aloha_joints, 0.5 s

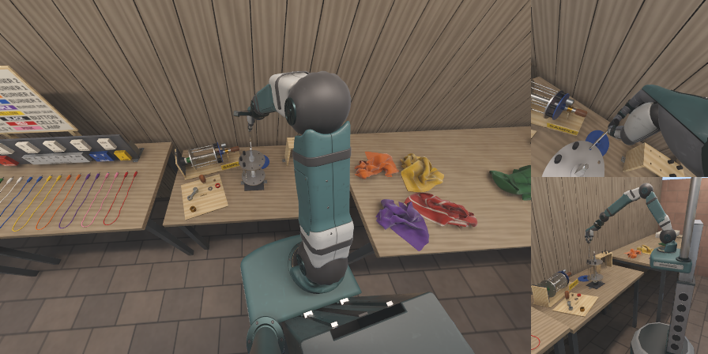R joints -2 25 101 13 18, 675 47 385, 8 19 -98, 98 -21 4, 1, tips 16 36 124, 16 59 125, 7 45 63. Torso joints 704. Camera 10 154 926, 56 -15 -82, -26 -96 0
[-0.036, 0.432, 1.770, 0.226, 0.316, 0.01, 0.016, 0.036, 0.124, 0.016, 0.059, 0.125, 0.007, 0.045, 0.063, 0.704]

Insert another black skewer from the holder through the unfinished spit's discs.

[-0.035, 0.524, 1.815, 0.081, 0.313, 0.00, 0.017, 0.047, 0.120, 0.018, 0.049, 0.121, 0.007, 0.045, 0.062, 0.704]
